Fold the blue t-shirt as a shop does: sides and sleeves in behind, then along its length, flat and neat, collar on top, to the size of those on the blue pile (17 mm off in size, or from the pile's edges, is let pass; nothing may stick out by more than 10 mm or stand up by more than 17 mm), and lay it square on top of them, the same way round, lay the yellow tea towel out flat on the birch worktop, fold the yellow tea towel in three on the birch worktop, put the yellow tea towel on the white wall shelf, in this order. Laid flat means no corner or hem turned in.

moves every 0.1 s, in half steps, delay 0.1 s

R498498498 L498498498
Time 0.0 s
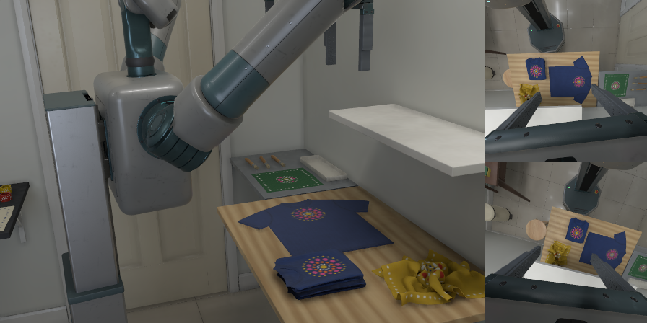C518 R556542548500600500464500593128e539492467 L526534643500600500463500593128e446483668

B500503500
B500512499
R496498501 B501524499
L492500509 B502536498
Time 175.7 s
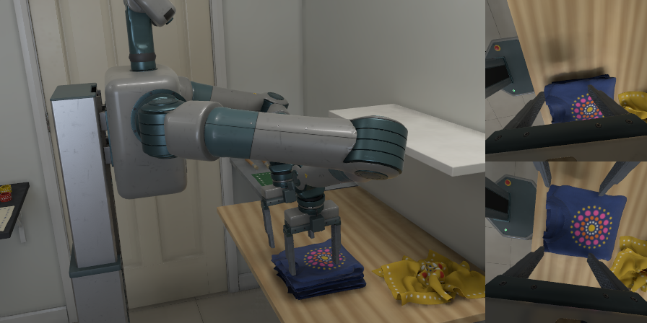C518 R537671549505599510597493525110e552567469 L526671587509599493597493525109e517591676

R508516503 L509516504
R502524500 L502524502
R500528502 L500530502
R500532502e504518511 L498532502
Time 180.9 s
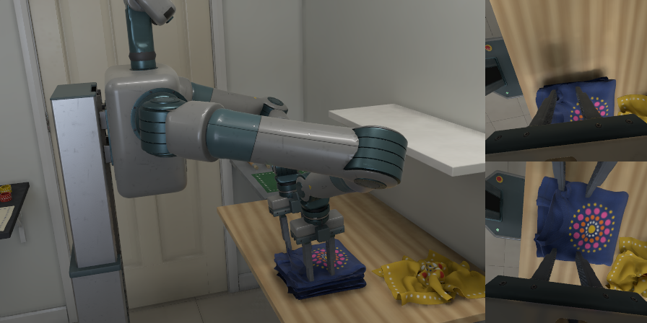C518 R541679551508599511596490525048e552572471 L531679588512599494596490525048e516595674

R486500497 L488500498
R486500497 L486500497
R484500497 L486498497
R484500497 L486498497
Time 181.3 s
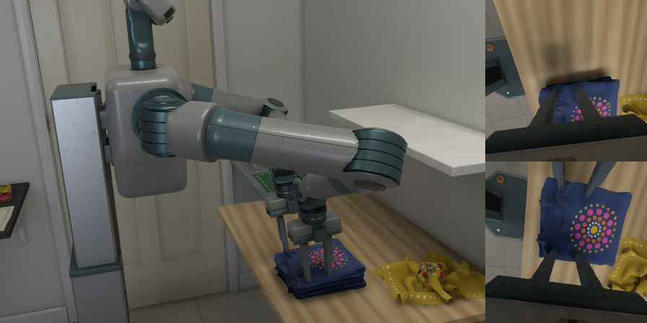C518 R539679550508599511596489525048e552573470 L529679587512599494596489525048e516596674

R486500497 L486498497
R486500497 L486500497
R486500497 L486500497
R486500497e502500502 L486500497
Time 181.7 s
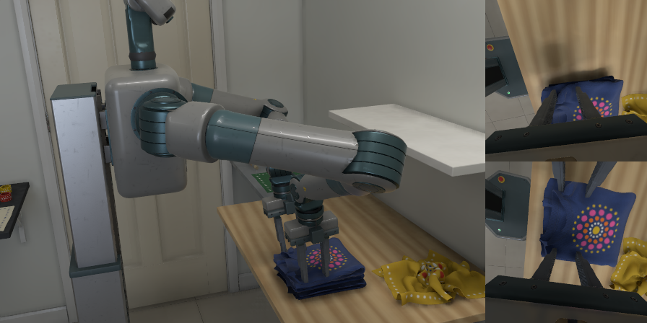C518 R537679550508599511596489525048e552574470 L527679586512599494596489525048e516596674

R486498497e501500504 L486500497
Re502498502
L494498501
R496500501
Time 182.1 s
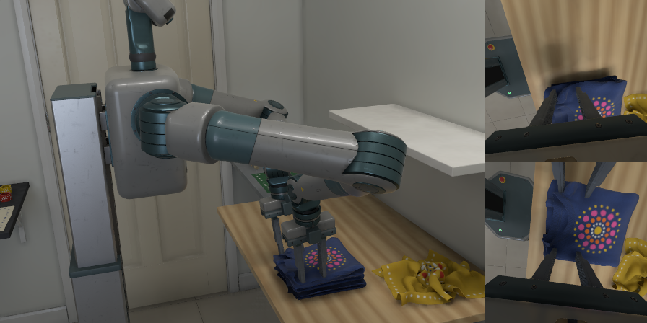C518 R535679549508599511596489525048e552574470 L525680586512599494596489525048e516597673

hold
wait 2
L496492501
L494486501
L489476502
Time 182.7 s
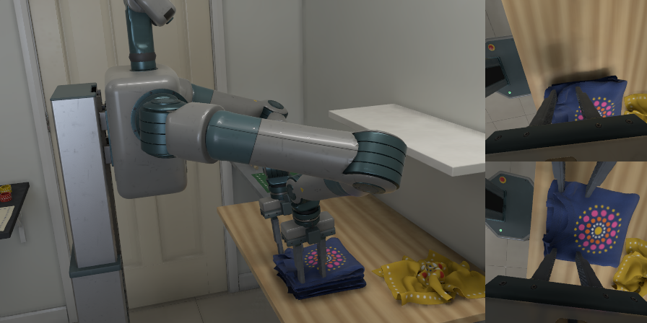C518 R535679549508599511596490525048e552574470 L525680586512599494596489525048e516597673

L487470502
L489464502
L494462501
L502460500
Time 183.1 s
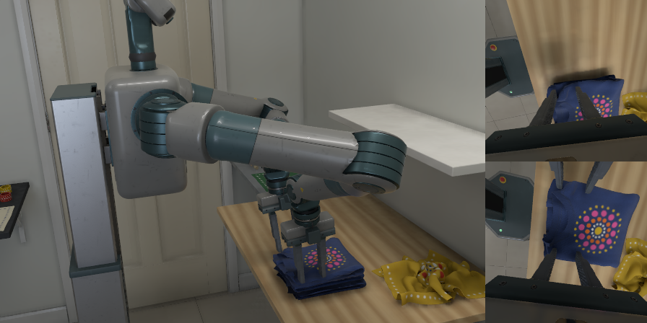C518 R535679549508599511596490525048e552574470 L524675586512599494596489525048e517595674

L509464504
L519470506
L529482507e505474507
L531496508
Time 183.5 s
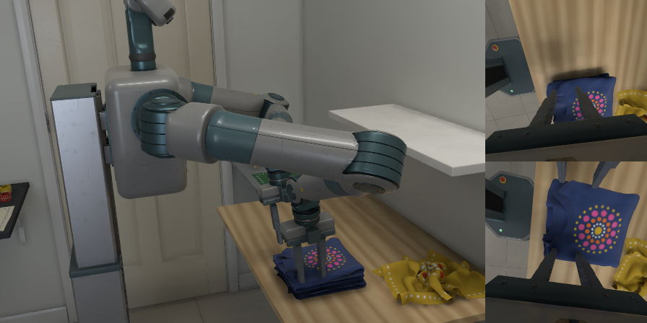C518 R535679549508599511596490525048e552574470 L525669587513599494596489525048e518591674

L531508508
L519520506
L509528504
L498534500
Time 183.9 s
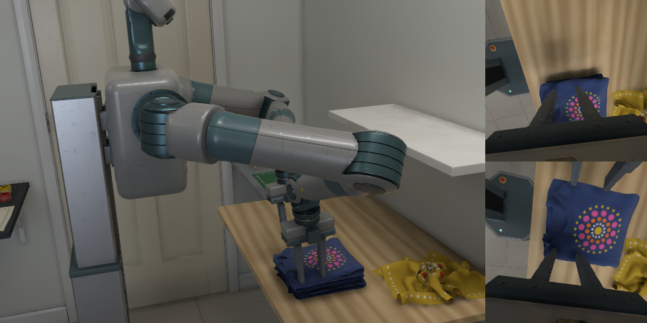C518 R535679549508599511596490525048e552574470 L530670588512599494596490525048e518589675

L494534499
L491532496
L488528498
L488524498
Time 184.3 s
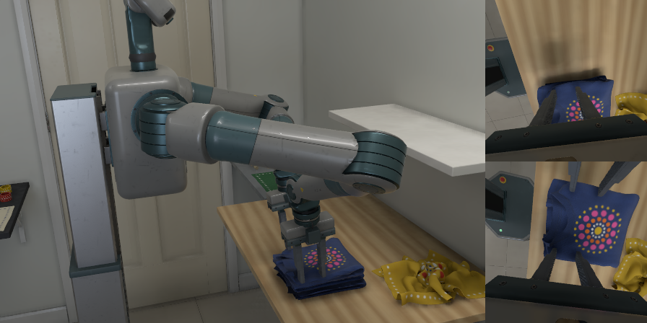C518 R535679549508599511596490525048e552574470 L530676587512599494596490525048e517593674

L488518500
L486512497
L486504497
L486502497
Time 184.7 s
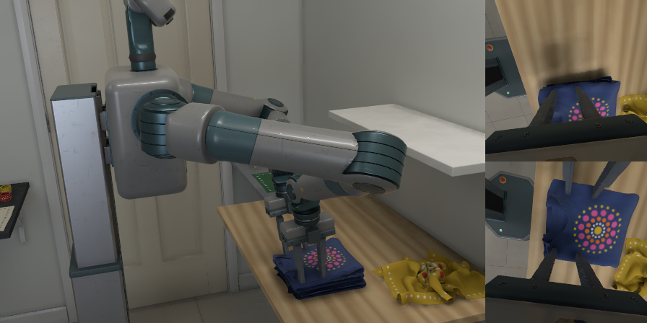C518 R535679549508599511596490525048e552574470 L529679587512599494596490525048e516596674

L486500497
L486500497
L486500497
L486500497
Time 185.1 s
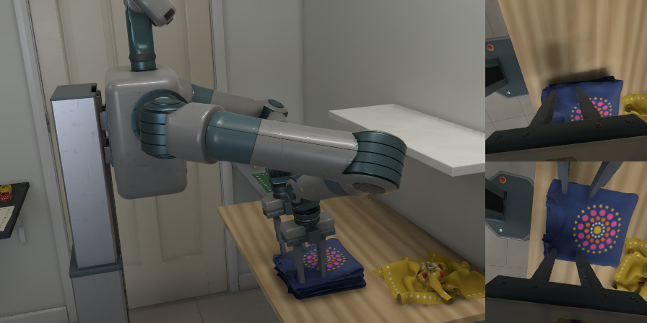C518 R535679549508599511596490525048e552574470 L527680586512599494596489525048e516597674

L488500498
hold
hold
hold
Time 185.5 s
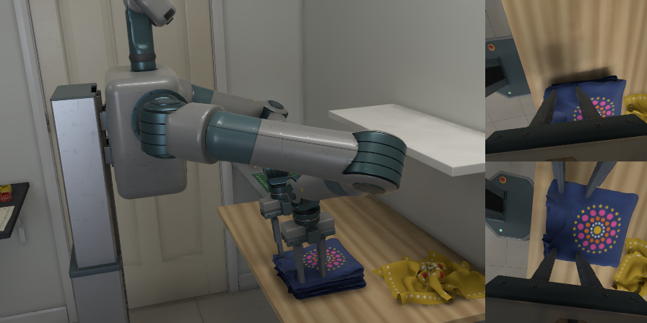C518 R535679549508599511596490525048e552574470 L525680586512599494596489525048e516598673

R496494499 L496494501
R494486497 L492486501
R491476494 L489474502
R489466492 L487464504
R488456486500500502500 L484454509500500502500
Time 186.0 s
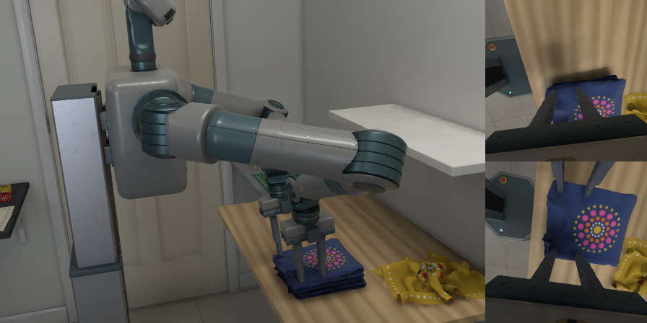C518 R535678549508599511596490525048e551573469 L524678586512599494596489525048e517597673

R492448478499500504500e491452474 L483446517499500504500
R494444466 L480444529499500506500
R500444457497500506500 L480444541499500506500
R501452449497500506500 L478454551499500506500
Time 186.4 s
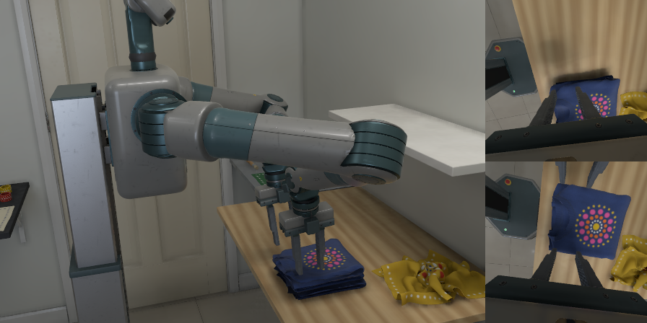C518 R534670546507599511596491525048e550567465 L522670588511599493596491525048e517592676

R506462448497500506500e463474434 L480462553499500506500
R507474452e462494440 L485472548
R507482463e468504451 L489482539
R504490478e481504470 L491492525
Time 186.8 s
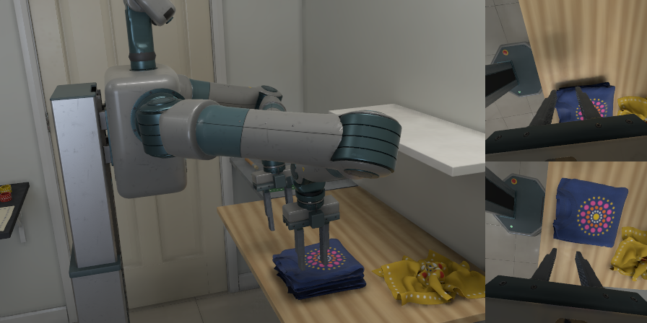C518 R535663537504599510597494525048e544561454 L519663597508599493597494525048e513586685

R502494490e491504484
L497498506
hold
hold
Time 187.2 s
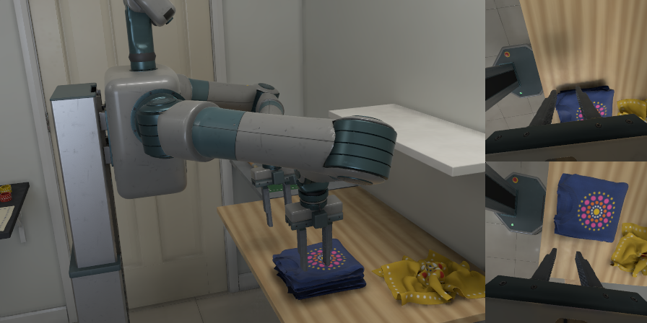C518 R535662534503599510597494525048e541562450 L518662600507599493597495525048e511585688

R498498502500500500500
L494500497500502500496
L492504490500508500500
L487506483502514500494
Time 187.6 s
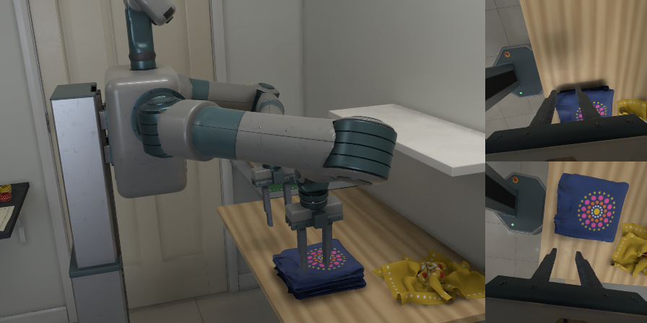C518 R535662534503599510597495525048e541562450 L518662599507599493597495525044e511585688

L484510479502518500500
L482512476502520500493
L480516474502524498500
L482518474502526498493
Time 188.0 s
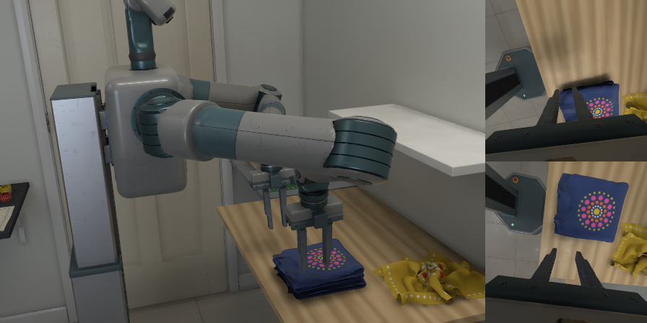C518 R535662534503599510597495525048e541562450 L516664596506600493599495516031e513586685

L482522474504528499500
L486524475504528501492
L488526475504530501500e518506467
L491528480504530501493e518500471
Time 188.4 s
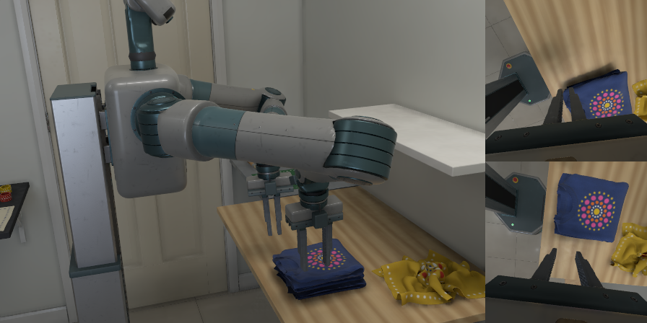C518 R535662534503599510597495525048e541562450 L514667592506600495600494500016e516588679

L495528483504532501500e515502472
L498528487504530501500
L502528490506528503500
L503528492505526505492
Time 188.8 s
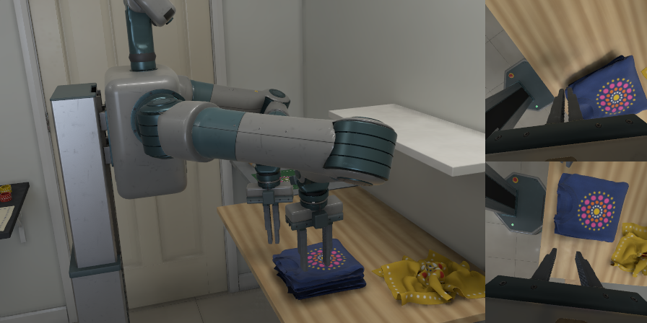C518 R535662534503599510597495525048e541562450 L513672588504600496598495482008e519589674

L505528495505522505500
L505530497505518505500
L507532497504514503500
L507528497
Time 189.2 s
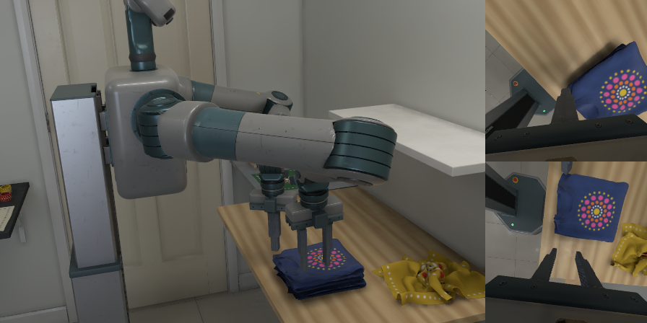C518 R535662534503599510597495525048e541562450 L514677587501600499595499469000e520590670

L509516496
L511504496500502500500
L511496496
L511490498
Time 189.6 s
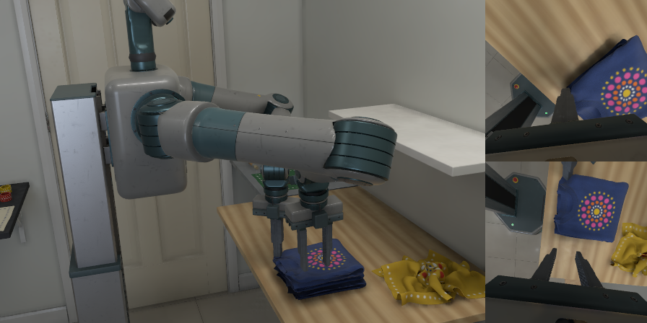C518 R535662534503599510597495525048e541562450 L516681587500600500594500465000e521591668

L511486498
L511482496
L511478496
L511476496
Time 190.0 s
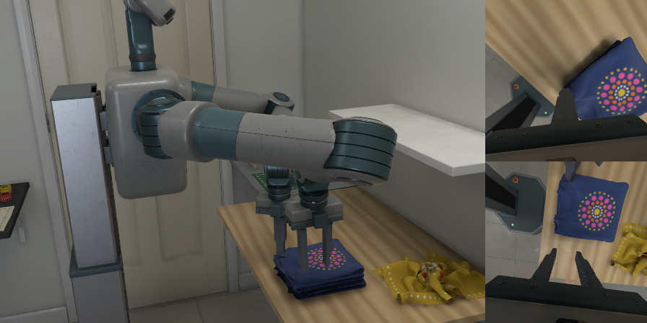C518 R535662534503599510597495525048e541562450 L518679586500600500594500465000e521590667

L511474498
L509474498
L511474498
L507480497
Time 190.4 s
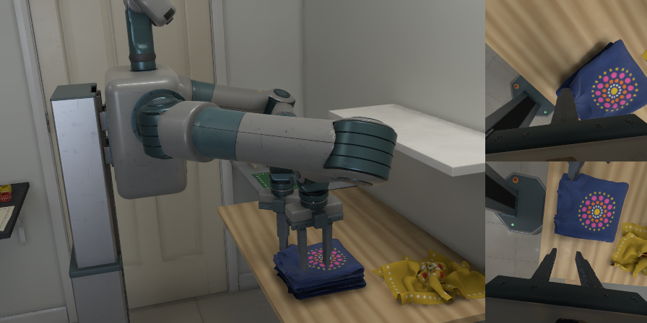C518 R535662534503599510597495525048e541562450 L520675585500600500594500465000e522587667

hold
L500494500
hold
hold
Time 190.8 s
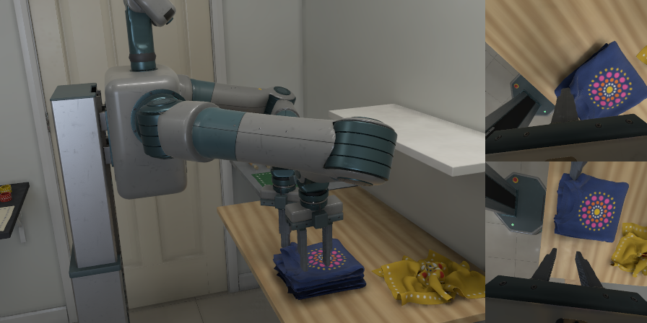C518 R535662534503599510597495525048e541562450 L521673584500600500594500465000e523585667

hold
L496504501
L493510503
L491516504
L489518504
L485520505
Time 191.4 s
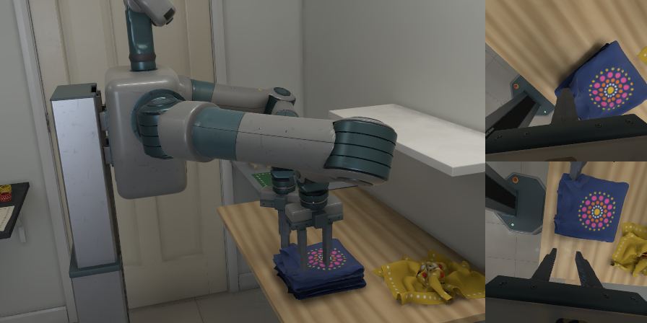C518 R535662534503599510597495525048e541562450 L521674585500600500594500465000e522586667

L483520505
L482518507
L482516507
L482514507
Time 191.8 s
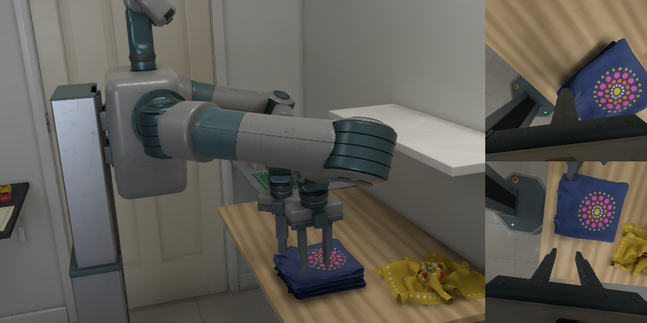C518 R535662534503599510597495525048e541562450 L519678585500600500594500465000e522589667

L480512507
L480510507
L480506509
L482502509
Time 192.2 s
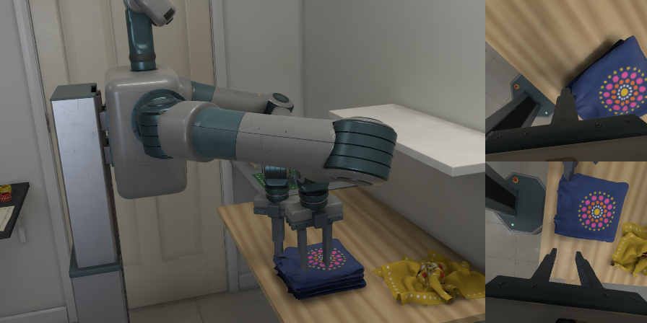C518 R535662534503599510597495525048e541562450 L516680586500600500594500465000e521591668

L482498507
L482496507
L480492507
L480482507
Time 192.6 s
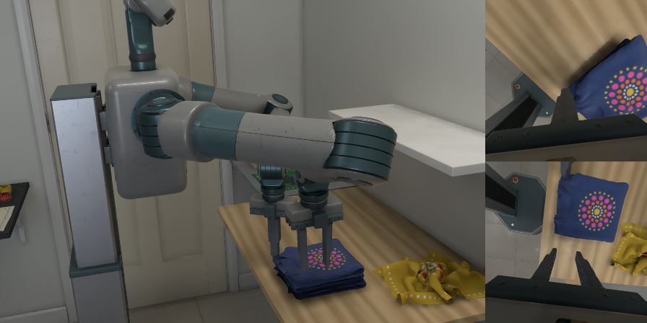C518 R535662534503599510597495525048e541562450 L513681588500600500594500465000e520592669

L482472507
L487462506
L489460504
L493470503
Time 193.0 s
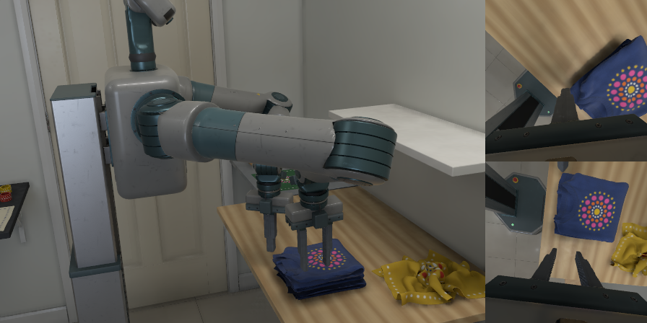C518 R535662534503599510597495525048e541562450 L511677589500600500594500465000e520590670

hold
hold
hold
hold
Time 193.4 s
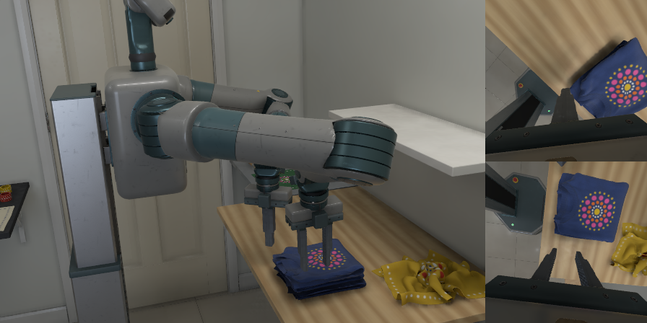C518 R535662534503599510597495525048e541562450 L510673589500600500594500465000e521588671

L508490499
L519482495e507478497
L530476491
L534478490
L543486488
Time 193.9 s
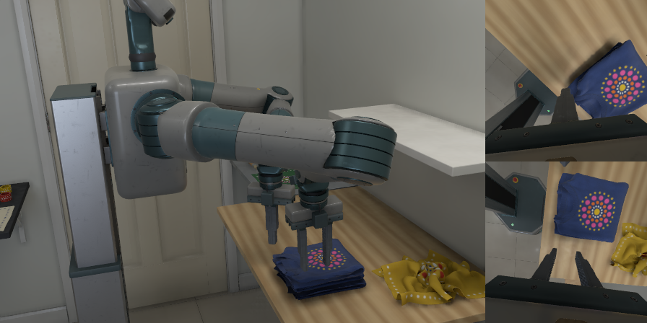C518 R535662534503599510597495525048e541562450 L513671588500600500594500465000e521585670

L547492486
L554500486
L552506485
L547514488
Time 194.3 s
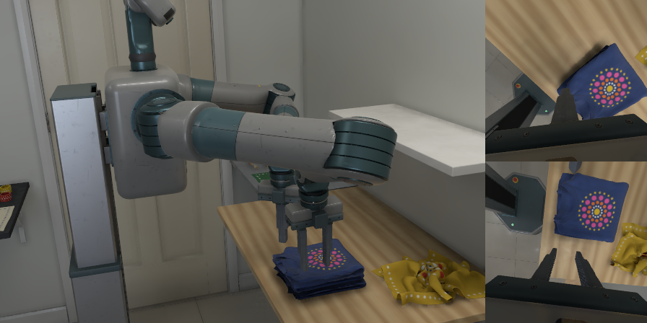C518 R535662534503599510597495525048e541562450 L521670586500600500594500465000e523583668

L536518490
L525526495
L517530497
L506532499
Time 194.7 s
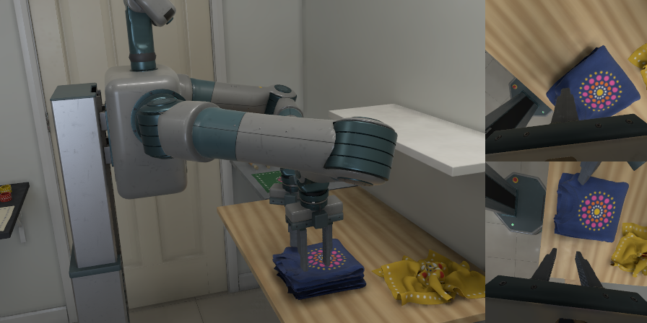C518 R535662534503599510597495525048e541562450 L528673584499600500594501465000e523584665

L496530501
L487524506
L480516507
L478508508
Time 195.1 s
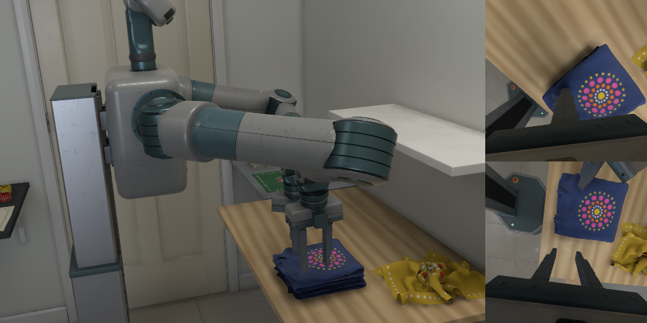C518 R535662534503599510597495525048e541562450 L528678583500600500594500465000e523588665

L476504508
L474502507
L474500507
L474500507
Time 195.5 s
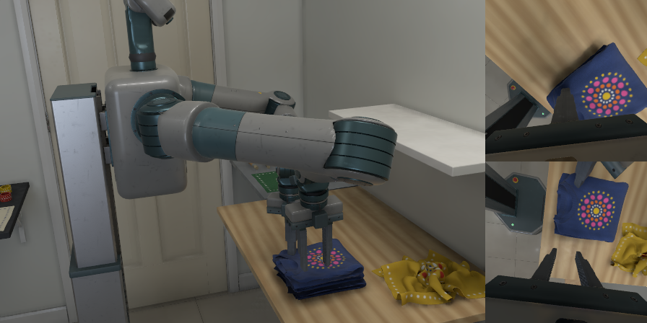C518 R535662534503599510597495525048e541562450 L525679585500600500594500465000e522589666

L474500507
L474502507
L479502506
L485500505
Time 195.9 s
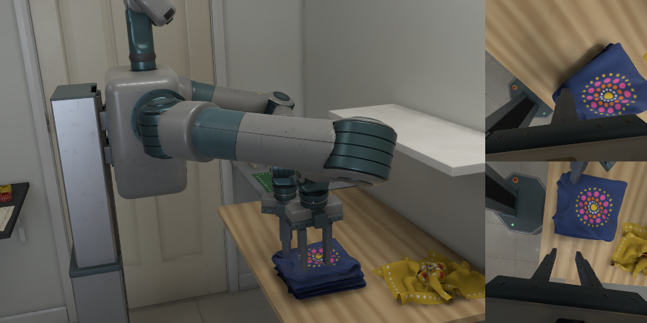C518 R535662534503599510597495525048e541562450 L521680586500600500594500465000e521590667

hold
L496494501
L498486502
L500472502
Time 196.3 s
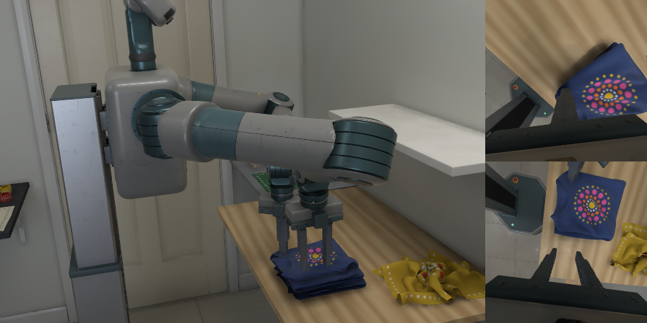C518 R535662534503599510597495525048e541562450 L520680586500600500594500465000e521590668

L504462503
L502468502e506472503
hold
hold
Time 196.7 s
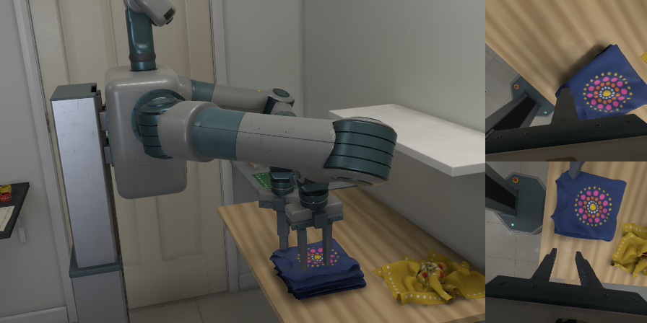C518 R535662534503599510597495525048e541562450 L520675586500600500594500465000e522586668

hold
hold
L513490505500494500500
L529480507500490500500
